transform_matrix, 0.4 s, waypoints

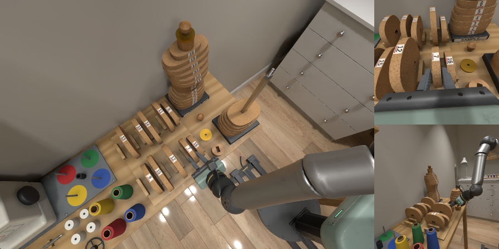R 577 371 74, 81 0 -59, 0 -100 0, 26. Base. Camera 505 450 756, 28 -19 -94, -61 -79 -2
matrix: 0.586 0.003 0.810 0.577 0.001 -1.000 0.002 0.371 0.810 -0.001 -0.586 0.074; gripper: 0.026
base: 0.000 0.000 0.000

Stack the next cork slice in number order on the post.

matrix: 0.586 0.004 0.811 0.581 0.001 -1.000 0.004 0.370 0.811 -0.002 -0.586 0.071; gripper: 0.000
